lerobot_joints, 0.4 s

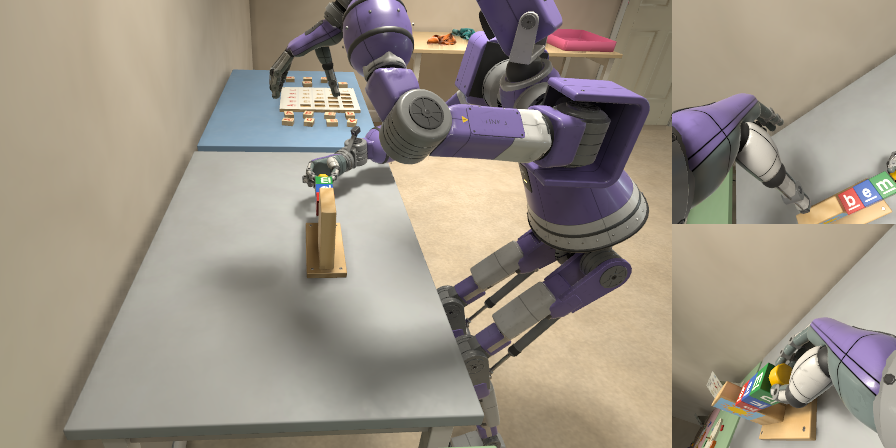R joints 40 48 -27 99 139 -29 -1, 509 -118 110, 0 100 0, 100 1 -8, 24, tips 15 28 124, 24 67 125, 5 67 124, -10 41 63. L joints 124 15 -51 93 54 -115 58, 555 23 382, 0 0 -100, -100 0 0, 96, tips 15 12 123, 21 -106 124, 4 -106 125, -13 -107 122. Torso joints 360. Base. Camera 566 954 655, -7 -84 -53, -100 6 4
{"right_j1.pos": 39.8, "right_j2.pos": 47.5, "right_j3.pos": -26.7, "right_j4.pos": 99.3, "right_j5.pos": 139.2, "right_j6.pos": -28.5, "right_j7.pos": -1.1, "right_grip.pos": 25, "right_thumb_x.pos": 15.4, "right_thumb_y.pos": 28.5, "right_thumb_z.pos": 123.5, "right_index_x.pos": 24.0, "right_index_y.pos": 67.1, "right_index_z.pos": 125.1, "right_middle_x.pos": 5.4, "right_middle_y.pos": 67.0, "right_middle_z.pos": 124.3, "right_ring_x.pos": -9.8, "right_ring_y.pos": 40.5, "right_ring_z.pos": 62.6, "left_j1.pos": 123.6, "left_j2.pos": 15.0, "left_j3.pos": -51.2, "left_j4.pos": 92.8, "left_j5.pos": 54.0, "left_j6.pos": -115.1, "left_j7.pos": 57.6, "left_grip.pos": 100, "left_thumb_x.pos": 15.0, "left_thumb_y.pos": 12.0, "left_thumb_z.pos": 123.1, "left_index_x.pos": 21.1, "left_index_y.pos": -105.7, "left_index_z.pos": 124.2, "left_middle_x.pos": 4.0, "left_middle_y.pos": -106.2, "left_middle_z.pos": 125.3, "left_ring_x.pos": -12.5, "left_ring_y.pos": -106.9, "left_ring_z.pos": 121.5, "t1.pos": 360.0, "forward.pos": 0.0, "left.pos": 0.0, "turn_left.pos": 0.0}

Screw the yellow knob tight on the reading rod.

{"right_j1.pos": 71.1, "right_j2.pos": 64.5, "right_j3.pos": -63.3, "right_j4.pos": 104.6, "right_j5.pos": 128.4, "right_j6.pos": -24.0, "right_j7.pos": 55.8, "right_grip.pos": 8, "right_thumb_x.pos": 17.2, "right_thumb_y.pos": 49.6, "right_thumb_z.pos": 116.5, "right_index_x.pos": 21.9, "right_index_y.pos": 55.3, "right_index_z.pos": 122.0, "right_middle_x.pos": 5.4, "right_middle_y.pos": 56.8, "right_middle_z.pos": 121.1, "right_ring_x.pos": -9.8, "right_ring_y.pos": 41.0, "right_ring_z.pos": 58.6, "left_j1.pos": 123.5, "left_j2.pos": 15.1, "left_j3.pos": -51.2, "left_j4.pos": 92.9, "left_j5.pos": 54.0, "left_j6.pos": -115.1, "left_j7.pos": 57.6, "left_grip.pos": 100, "left_thumb_x.pos": 15.0, "left_thumb_y.pos": 12.0, "left_thumb_z.pos": 123.1, "left_index_x.pos": 21.1, "left_index_y.pos": -105.7, "left_index_z.pos": 124.2, "left_middle_x.pos": 4.0, "left_middle_y.pos": -106.2, "left_middle_z.pos": 125.3, "left_ring_x.pos": -12.5, "left_ring_y.pos": -106.9, "left_ring_z.pos": 121.5, "t1.pos": 360.1, "forward.pos": 0.0, "left.pos": -0.1, "turn_left.pos": 0.0}
